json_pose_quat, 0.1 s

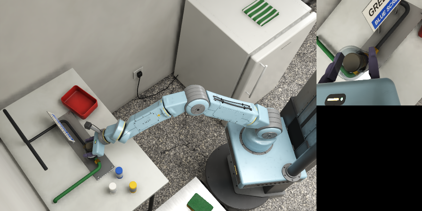R 858 -15 104, 78 -12 -62, -15 -99 0, 59. Base. Camera 707 643 1583, -10 -48 -87, -99 13 5
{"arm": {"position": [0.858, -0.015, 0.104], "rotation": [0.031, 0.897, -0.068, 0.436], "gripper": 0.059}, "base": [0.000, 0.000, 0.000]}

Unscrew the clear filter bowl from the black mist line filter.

{"arm": {"position": [0.858, -0.014, 0.104], "gripper": 0.024}}
